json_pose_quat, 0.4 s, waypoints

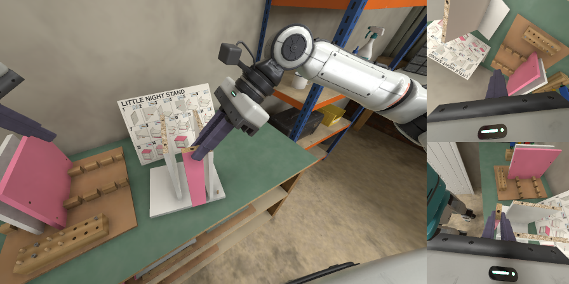R 400 -48 324, -1 63 -77, 100 2 0, 14. L 487 262 371, 48 2 -88, -69 62 -36, 0. Base. Head -15 43. Camera 151 -20 589, 70 -19 -69, -26 -97 0
{"right": {"position": [0.400, -0.048, 0.324], "rotation": [0.239, -0.659, -0.673, -0.237], "gripper": 0.014}, "left": {"position": [0.487, 0.262, 0.371], "rotation": [0.225, -0.423, 0.872, -0.097], "gripper": 0.000}, "base": [0.000, 0.000, 0.000], "head": [-0.260, 0.758]}

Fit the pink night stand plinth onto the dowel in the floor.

{"right": {"position": [0.401, -0.133, 0.342], "rotation": [0.240, -0.658, -0.672, -0.238], "gripper": 0.000}, "left": {"position": [0.486, 0.261, 0.372], "rotation": [0.226, -0.423, 0.872, -0.097]}, "base": [0.000, 0.000, -0.001]}
